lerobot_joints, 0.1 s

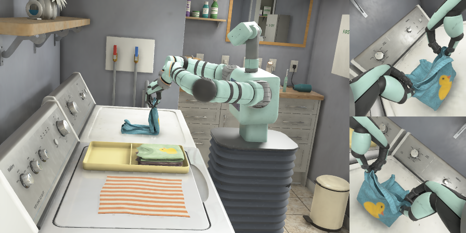R joints 88 55 -64 116 96 -93 109, 475 -62 127, -10 19 -98, 99 9 -8, 3, tips 13 34 103, 17 49 104, 4 50 105. L joints 88 56 -65 113 97 -86 95, 483 60 127, -13 -17 -98, -97 23 9, 0, tips 14 -36 102, 18 -48 104, 3 -46 103. Torso joints 270. Base. Camera 566 1735 529, -10 -96 -26, -99 9 8
{"right_j1.pos": 87.8, "right_j2.pos": 55.0, "right_j3.pos": -63.5, "right_j4.pos": 115.9, "right_j5.pos": 96.3, "right_j6.pos": -93.1, "right_j7.pos": 108.7, "right_grip.pos": 4, "right_thumb_x.pos": 13.3, "right_thumb_y.pos": 33.5, "right_thumb_z.pos": 103.0, "right_index_x.pos": 17.3, "right_index_y.pos": 49.1, "right_index_z.pos": 104.0, "right_middle_x.pos": 3.6, "right_middle_y.pos": 50.0, "right_middle_z.pos": 104.8, "left_j1.pos": 88.4, "left_j2.pos": 55.6, "left_j3.pos": -64.7, "left_j4.pos": 112.6, "left_j5.pos": 97.2, "left_j6.pos": -85.9, "left_j7.pos": 95.1, "left_grip.pos": 0, "left_thumb_x.pos": 13.8, "left_thumb_y.pos": -36.3, "left_thumb_z.pos": 102.0, "left_index_x.pos": 17.7, "left_index_y.pos": -48.1, "left_index_z.pos": 104.2, "left_middle_x.pos": 3.2, "left_middle_y.pos": -45.5, "left_middle_z.pos": 103.4, "t1.pos": 269.8, "forward.pos": 0.0, "left.pos": 0.0, "turn_left.pos": 0.0}

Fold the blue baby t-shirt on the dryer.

{"right_j1.pos": 87.7, "right_j2.pos": 53.8, "right_j3.pos": -63.3, "right_j4.pos": 111.2, "right_j5.pos": 98.2, "right_j6.pos": -92.5, "right_j7.pos": 104.1, "right_grip.pos": 0, "right_thumb_x.pos": 13.4, "right_thumb_y.pos": 36.2, "right_thumb_z.pos": 102.1, "right_index_x.pos": 17.2, "right_index_y.pos": 47.2, "right_index_z.pos": 103.3, "right_middle_x.pos": 3.6, "right_middle_y.pos": 50.0, "right_middle_z.pos": 104.2, "left_j1.pos": 88.6, "left_j2.pos": 53.8, "left_j3.pos": -64.8, "left_j4.pos": 107.7, "left_j5.pos": 99.2, "left_j6.pos": -85.9, "left_j7.pos": 91.4, "left_grip.pos": 0, "left_thumb_x.pos": 14.7, "left_thumb_y.pos": -45.1, "left_thumb_z.pos": 98.1, "left_index_x.pos": 17.2, "left_index_y.pos": -40.7, "left_index_z.pos": 101.4, "left_middle_x.pos": 3.3, "left_middle_y.pos": -44.6, "left_middle_z.pos": 102.9, "t1.pos": 269.8, "forward.pos": 0.1, "left.pos": 0.0, "turn_left.pos": 0.0}
